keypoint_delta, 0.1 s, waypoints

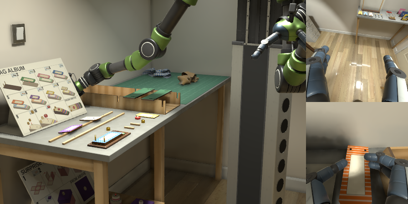R -464 500 2142, -69 57 44, 45 -15 88, 39, tips 0 -29 129, 12 23 128, -12 32 131. L 347 151 1116, -32 57 -76, -93 -1 38, 126, tips 0 75 145, 12 -74 147, -12 -74 147. Base. Camera 547, 0 24 97, 100 0 0

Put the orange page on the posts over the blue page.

R501498501506498513493502487t500508497i500499500m500488496 L500499499500501502500502503 B500499500
